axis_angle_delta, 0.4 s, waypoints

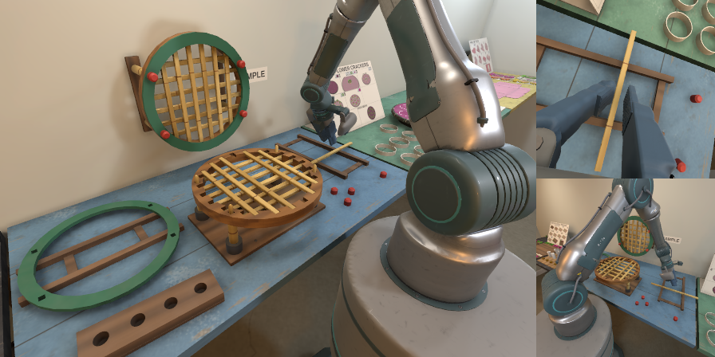R 571 -270 87, 8 -49 -87, -98 -17 1, 18. Base. Camera -91 427 516, 71 -45 -54, -53 -85 0

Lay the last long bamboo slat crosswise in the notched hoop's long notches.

position: 0.5 -0.9 -6.2; rotation: 0.27 0.28 0.92 0.5
base: 0.0 0.0 0.0
